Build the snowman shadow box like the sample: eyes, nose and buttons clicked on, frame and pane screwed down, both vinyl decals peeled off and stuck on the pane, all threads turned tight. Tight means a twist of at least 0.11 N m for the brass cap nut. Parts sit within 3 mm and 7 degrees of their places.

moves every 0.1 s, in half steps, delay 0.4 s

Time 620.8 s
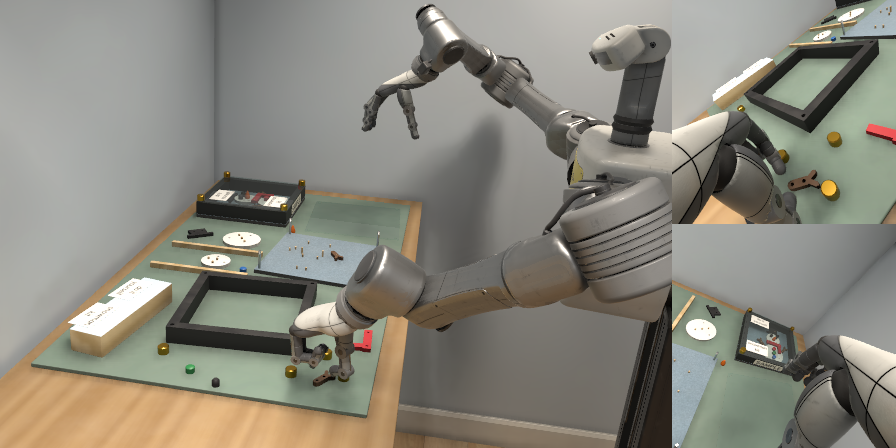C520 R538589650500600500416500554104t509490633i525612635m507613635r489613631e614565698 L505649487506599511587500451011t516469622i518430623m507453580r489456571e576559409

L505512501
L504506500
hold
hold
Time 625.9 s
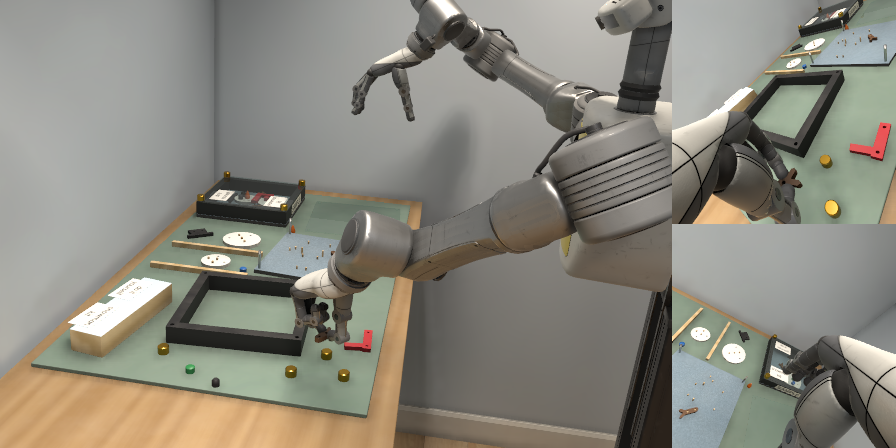C520 R531575630500600500408500540104t509490633i525612635m507613635r489613631e599548692 L506636491508599509574500433000t518460622i519437623m507452569r489455562e571545410

Lt499496498 B531500469
Lt499495499 B539500460
Lt499495499 B542500457
Lt499495499 B538500461
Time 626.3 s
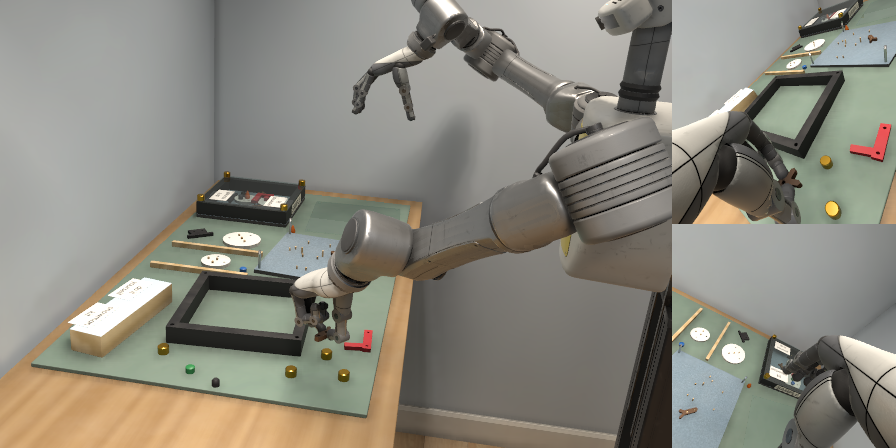C520 R531575632499600500409499541104t509490633i525612635m507613635r489613631e600548694 L504636493508599509573501432000t518460622i519437623m507452569r489455562e565545413

Lt499495498 B529500470
Lt499495498 B515500484
Lt499495498
Lt499495498
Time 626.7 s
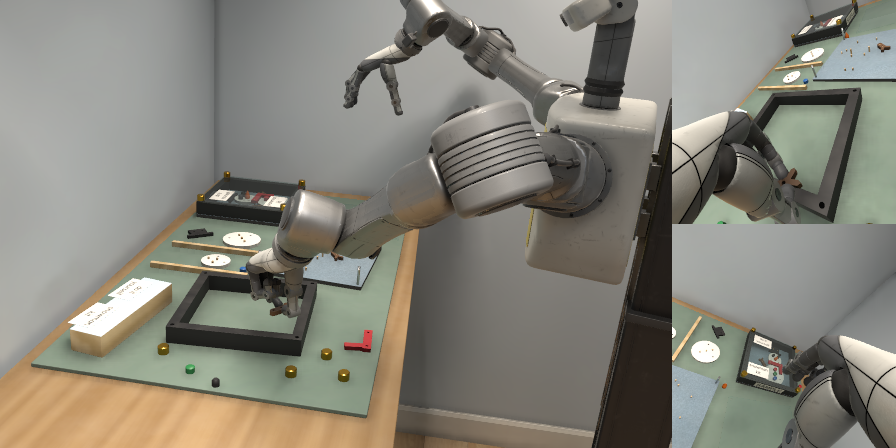C520 R525576652500600500415500552104t509490633i525612635m507613635r489613631e602548704 L481637517510599508565500424000t518460622i519437623m507452569r489455562e533545430

Lt499495498
Lt499495498
Lt499495499
Lt499495499
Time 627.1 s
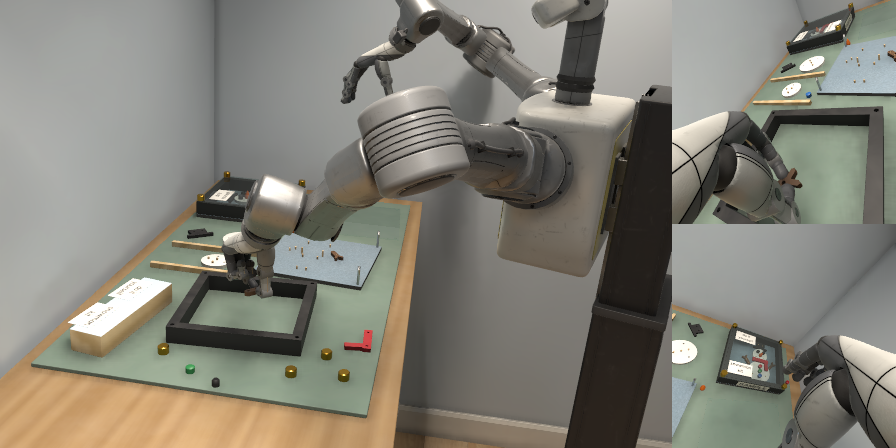C520 R525575658500600500417500555104t509490633i525612635m507613635r489613631e603548706 L476636525510599508561500421000t518460622i519437623m507452569r489455562e527545434

L504496500t499495498
Lt499495498
Lt499495498
Lt499495498
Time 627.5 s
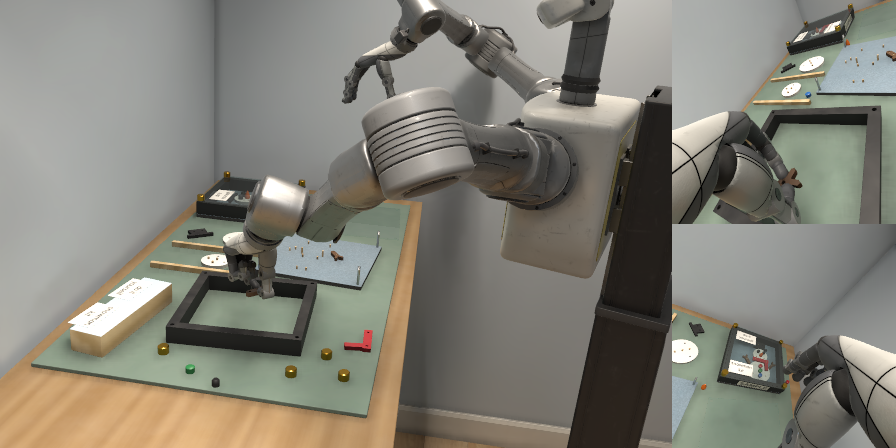C520 R524576658500600500417500555104t509490633i525612635m507613635r489613631e603548706 L475637525510599508561500421000t518460622i519437623m507452569r489455562e526545434

L502496503t499495498
L503490505t499495498
L503486510500502500500t499495498
L505488516500506500500t499495499
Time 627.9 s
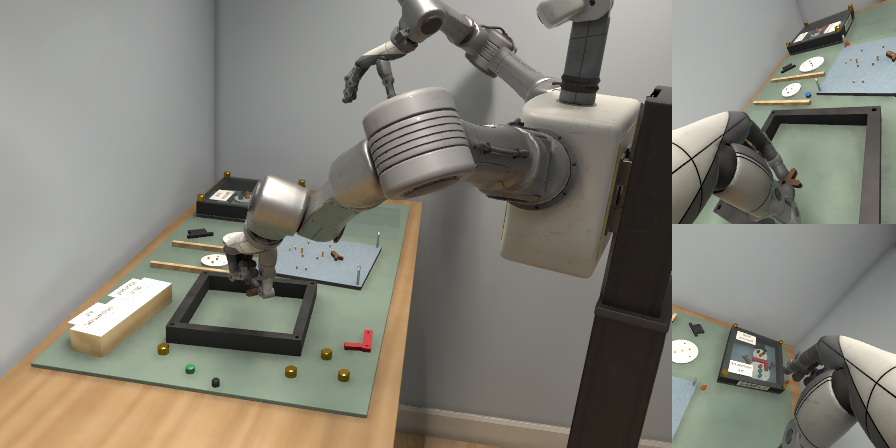C520 R525575658500600500417500555104t509490633i525612635m507613635r489613631e603548706 L476636525510599508561500421000t518460622i519437623m507452569r489455562e526545434

L504490527500514500500t499495499
L504488542500526500500t499495498
L505490560500542500500t499495498
L507496575498558501500t499495498
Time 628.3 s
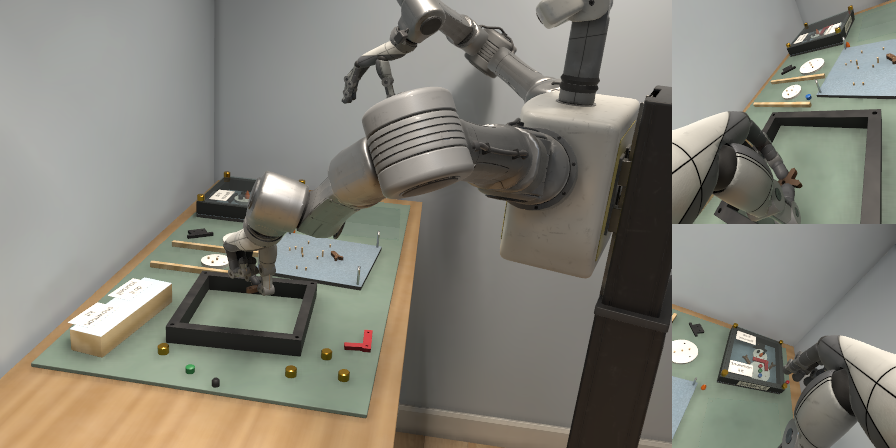C520 R525575658500600500417500555104t509490633i525612635m507613635r489613631e603548706 L476635527510599508561500420000t518460622i519437623m507452569r489455562e525544435

L508498581498568501500t499495498
L511502582500574500500t499495498
L512504581500578500500t499495498
L511504579502578499500t499495498
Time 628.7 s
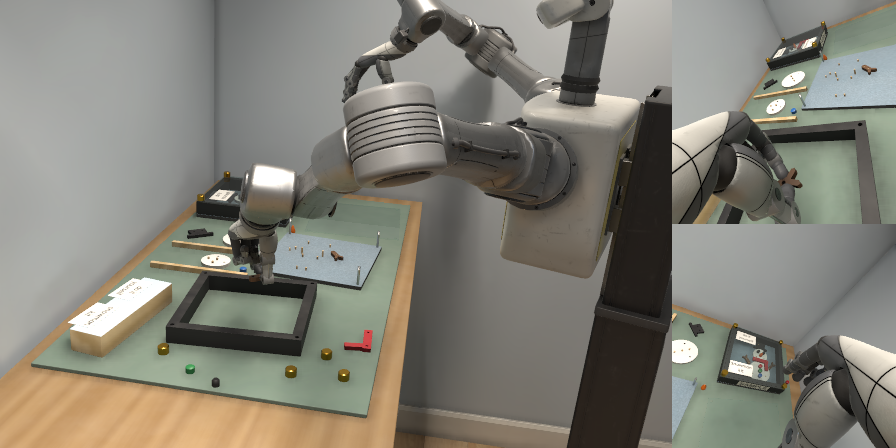C520 R525575658500600500417500555104t509490633i525612635m507613635r489613631e603548706 L476633537512599505538500408000t518460622i519437623m507452569r489455562e514543444

L510504573501578497500t499495498e425534606
L511508570499578498500t499495499e432536614
L510510568500576500500t499495499e442538615
L510510568500578500500t499495498e450540621
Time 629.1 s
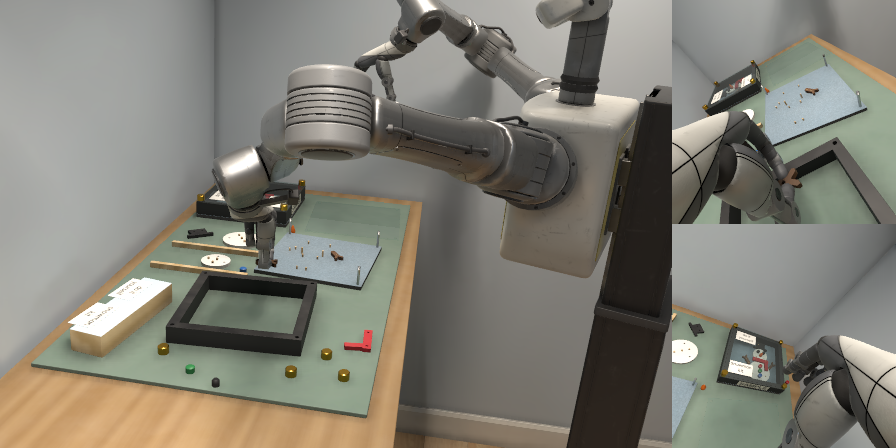C520 R525575658500600500417500555104t509490633i525612635m507613635r489613631e603548706 L478634555511599497483500402000t518460622i519437623m507452569r489455562e496545464

L509510567500578500500t499495498e461538627
L509512567500576500500t499495498e472536630
L509512567500576500500t499495498e481538634
L511512566501576502500t499495498e491534632
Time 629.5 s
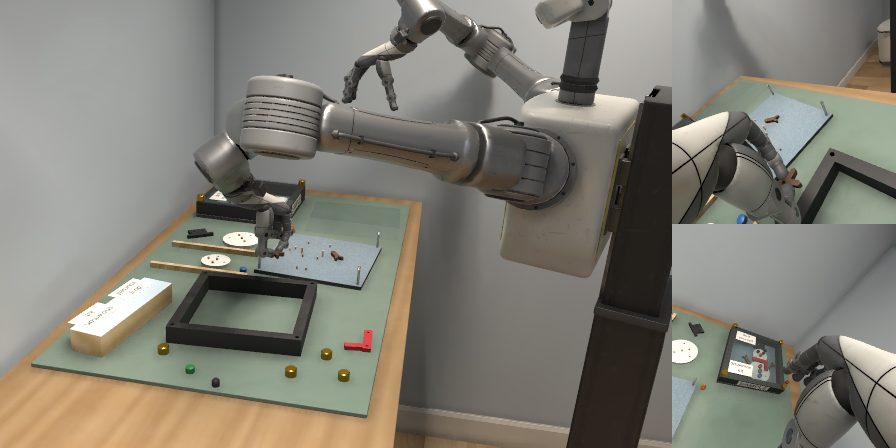C520 R525575658500600500417500555104t509490633i525612635m507613635r489613631e603548706 L479636570509599491430500428000t518460623i519437623m507452569r489455562e483553489

L511514566499576503500t499495498e502534635
L510516568499578503500t499495498e513534638
L509518571499578503500t499495498e524534636
L509518576499576503500t499495499e536528634
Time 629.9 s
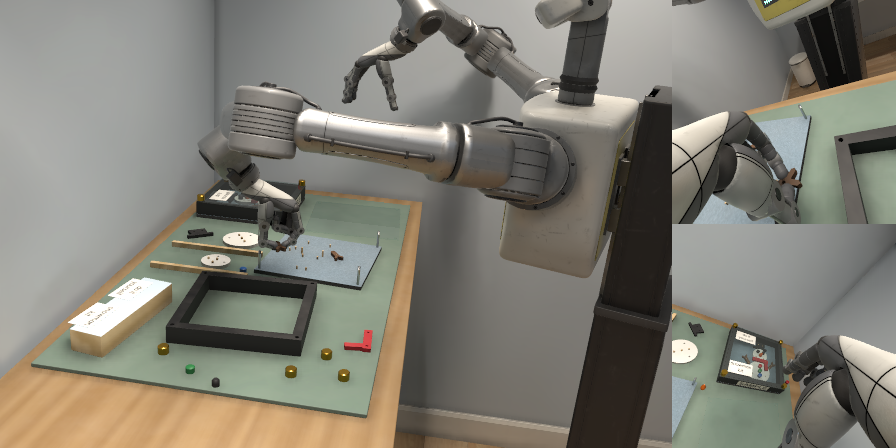C520 R525575658500600500417500555104t509490633i525612635m507613635r489613631e603548706 L481639585504599488402501480000t518460622i519437623m507452569r489455562e479560516

L508522574499570503500t499495499e543530625
Re498504501 L507524568501562502500t499495498e546530607
L506526554501552502500t499495498
L503526537500538504500t499495498e536522562
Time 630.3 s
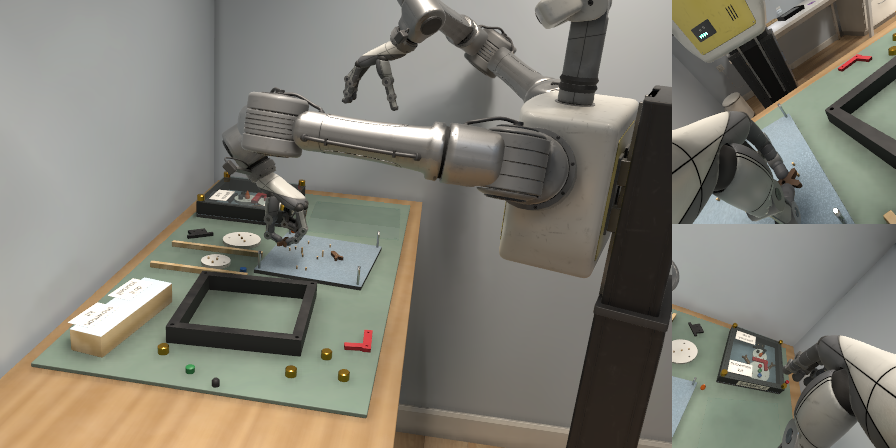C520 R525575658500600500417500555104t509490633i525612635m507613635r489613631e603548706 L482643601497599489408501538000t518460622i519437623m507452569r489455562e484567545

L501520518500522504500t499495498e525506539
L499510505502510503500t499495498e514494520
Lt499495498e507496512
Lt499495498
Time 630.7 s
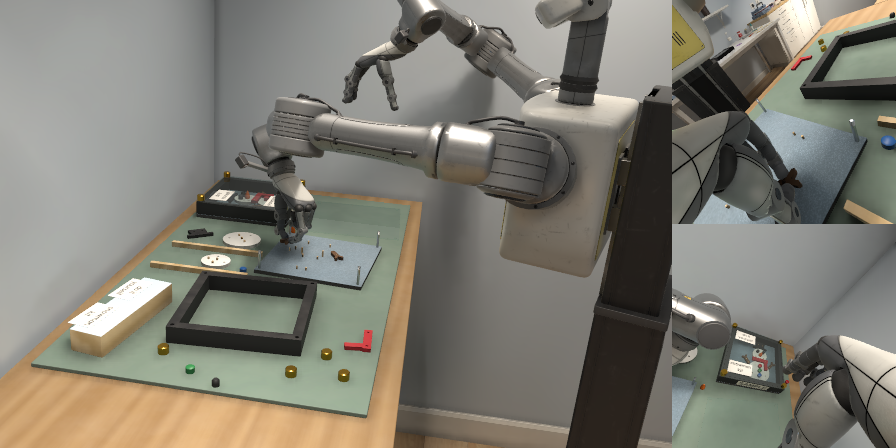C520 R525575659500600500417500555104t509490633i525612635m507613635r489613631e603548706 L484649616493599491433502574000t518460622i519437623m507452569r489455562e492572564

Lt499495498
Lt499495499
Lt499495499
Lt498495498
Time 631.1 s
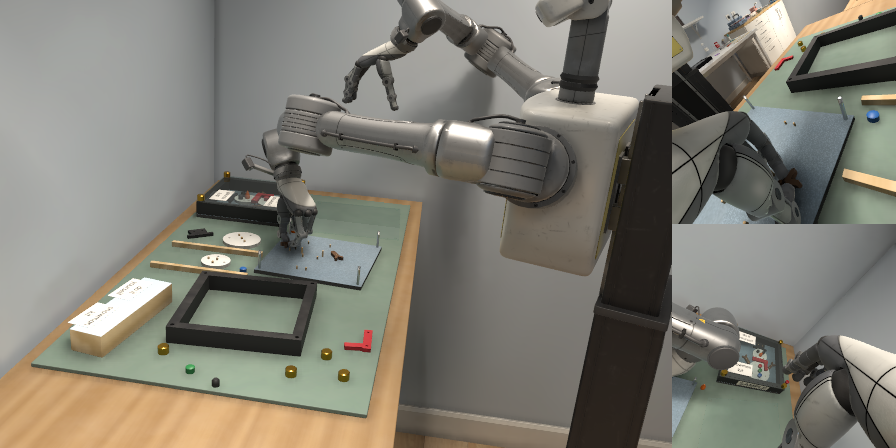C520 R525575658500600500417500555104t509490633i525612635m507613635r489613631e603548706 L484651617491599492439501579000t518460622i519437623m507452569r489455562e494571566

Lt499495498
L500498493t499495498
Lt498495498
Lt498495498
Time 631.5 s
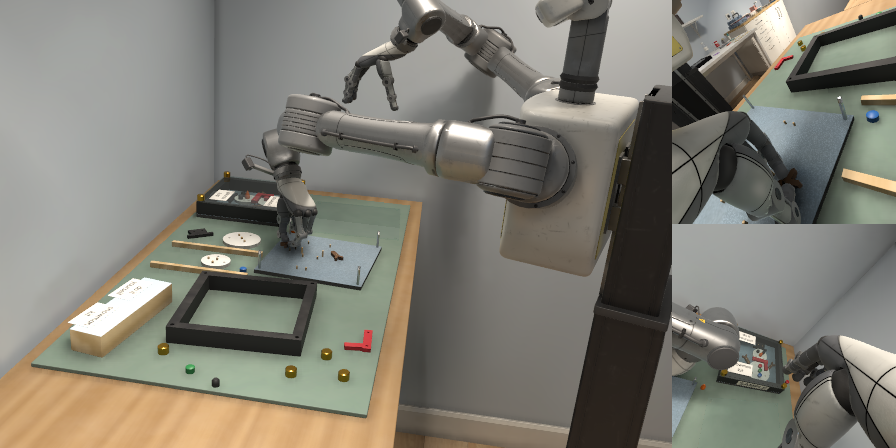C520 R525575658500600500417500555104t509490633i525612635m507613635r489613631e603548706 L484651618491599492438501579000t518460622i519437623m507452569r489455562e494571566

Lt498495498
Lt498495498
Lt498495498
L505500497t498495498
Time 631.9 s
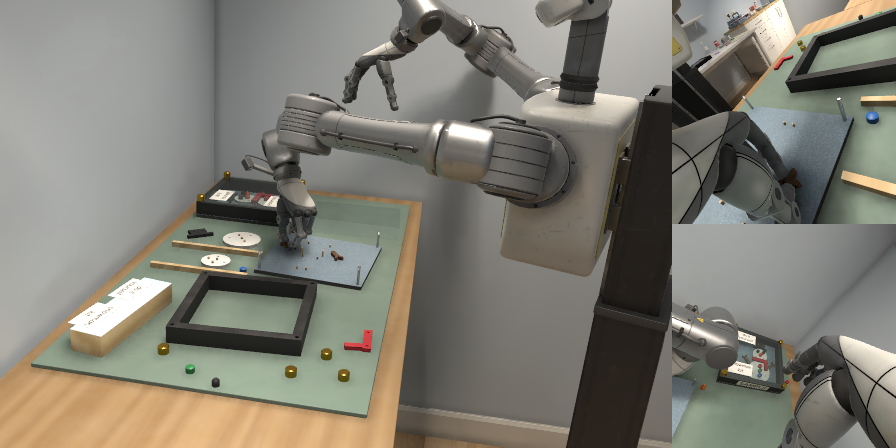C520 R525575658500600500417500555104t509490633i525612635m507613635r489613631e603548706 L483651617491599492438501579000t518460622i519437623m507452569r489455562e494571566

L507502496500498500500t498495498
L504504495t498495498
L501504497t498495499
L501504497t498495499
L501504497t498495498
L502504496t498495498
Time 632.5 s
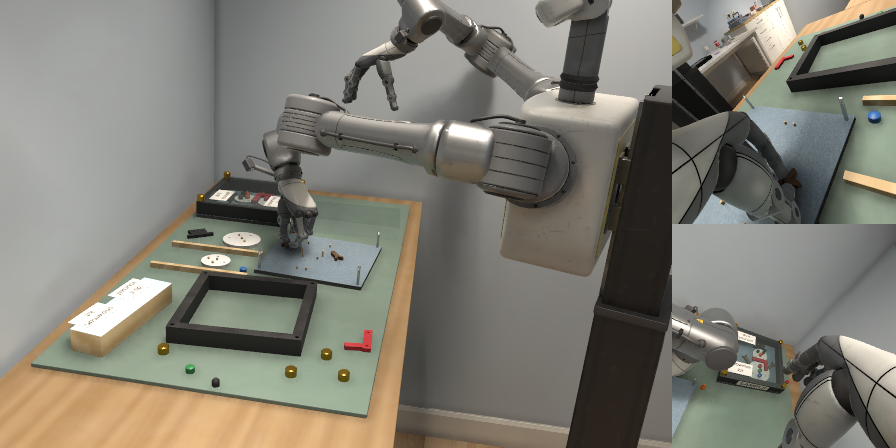C520 R525575658500600500417500555104t509490633i525612635m507613635r489613631e603548706 L484652617491599492438501578000t518460622i519437623m507452569r489455562e493571565

L502504496t498495498
Lt498495498
Lt498495498
Lt498495498
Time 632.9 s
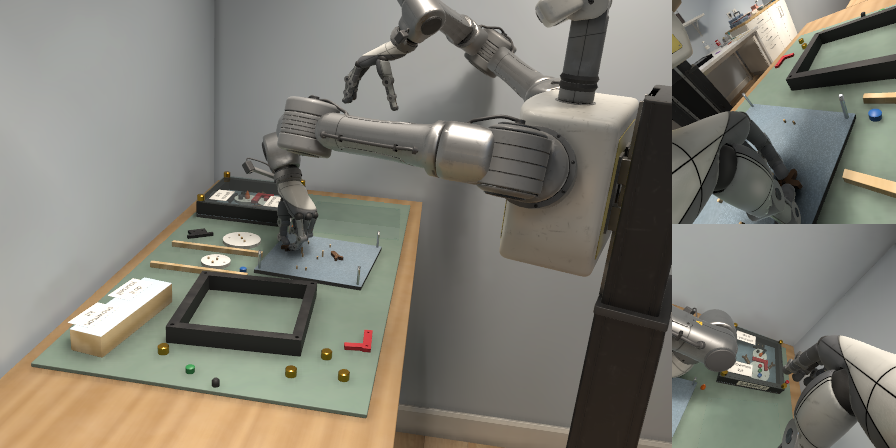C520 R525575658500600500417500555104t509490633i525612635m507613635r489613631e603548706 L484653617491599492438501578000t518460622i519438623m507452569r489455562e494572566

L501498497t498495499
Lt499497499i501503499
Lt499499500i500501500
L501496497t500500499i500499500
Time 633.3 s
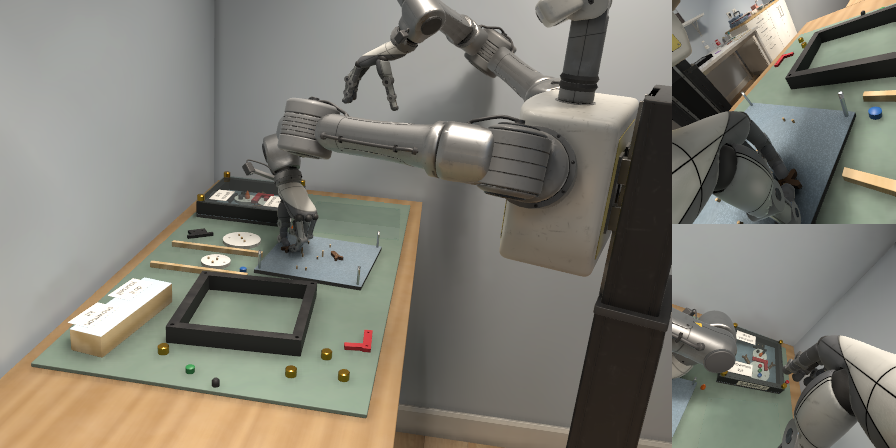C520 R525575658500600500417500555104t509490633i525612635m507613635r489613631e603548706 L484654617491599492438501578000t518461622i519438623m507452569r489455562e494572566

L501494497t500501500
L501492497i500499500
L502486496t500501500i500499500
L502476496t500503500i500498500
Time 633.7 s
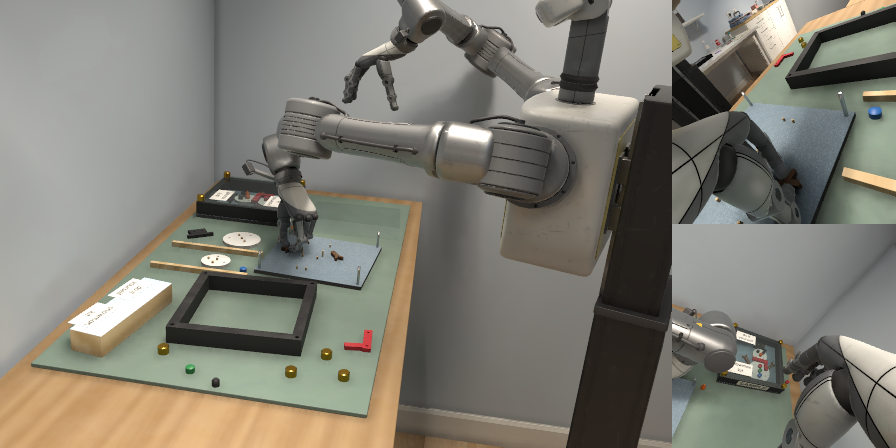C520 R525575658500600500417500555104t509490633i525612635m507613635r489613631e603548706 L484654617491599492438501578001t518461622i519437624m507452569r489455562e494572566

L501462497
Re497504499 L501454497m500501503r500501503e501472502
L501454497m500501506r500501505e504468502
L501456497i499499500m500500507r500501506
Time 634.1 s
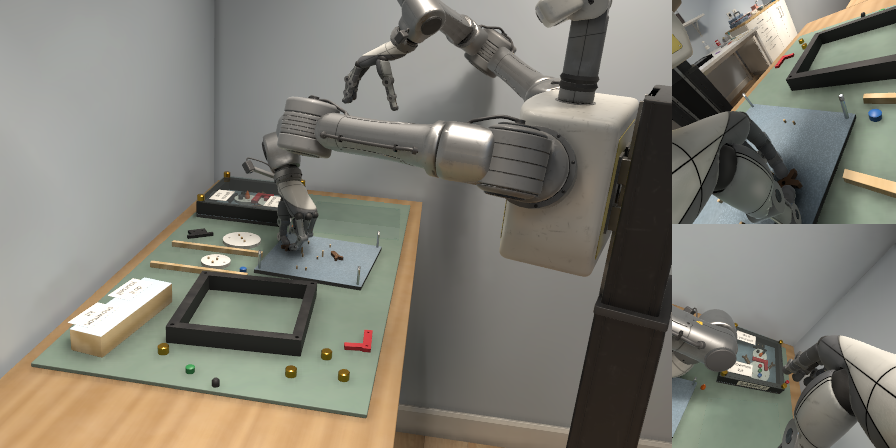C520 R525575658500600500417500555104t509490633i525612635m507613635r489613631e603548706 L484651617491599492438501578002t518462622i519435624m507452569r489455562e493570565

L501458497m500500507r500501505e505474504
L501464497r500501504e510466508
L502478496e509476511
L502492496t500501500m499500502e504500507
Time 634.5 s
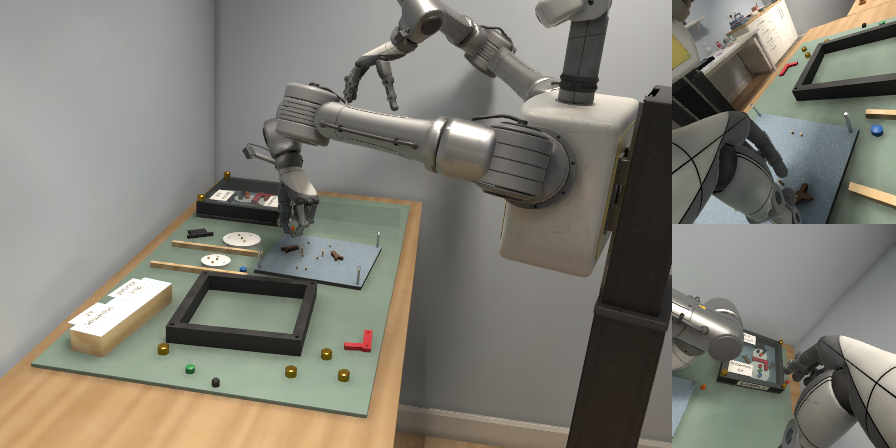C520 R525575658500600500417500555104t509490633i525612635m507613635r489613631e603548706 L484642617491599492438500578005t517465622i519434623m507453574r489456566e493563564

Le503508505
hold
hold
B500501501
